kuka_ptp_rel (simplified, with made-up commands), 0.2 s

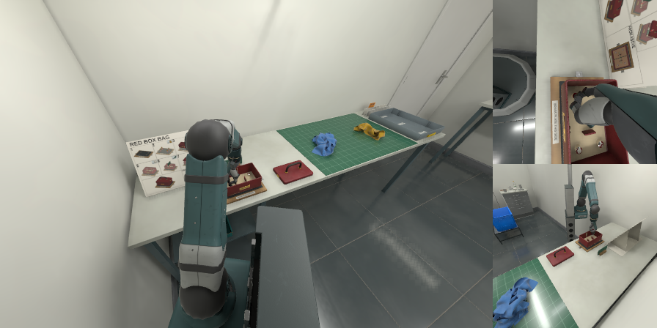R joints 88 30 99 51 -73, 50 -477 94, -58 16 -80, 77 -21 -60, 0, tips 33 78 95, 28 110 121, 5 41 64. Torso joints 563. Base. Head -83 41. Camera -50 90 723, 9 -75 -66, -99 -12 0

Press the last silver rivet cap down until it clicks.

PTP_REL {A1 -0.23, A2 -0.03, A3 -0.11, A4 0.13, A5 0.23}
